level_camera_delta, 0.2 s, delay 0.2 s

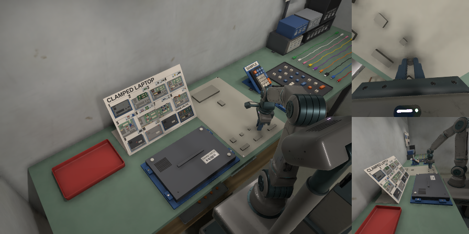R 410 971 834, 0 100 0, 6 0 100, 14. Base. Camera 986, -1 73 68, 100 2 0

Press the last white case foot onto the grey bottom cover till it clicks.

R498467499500500500486 B500500500
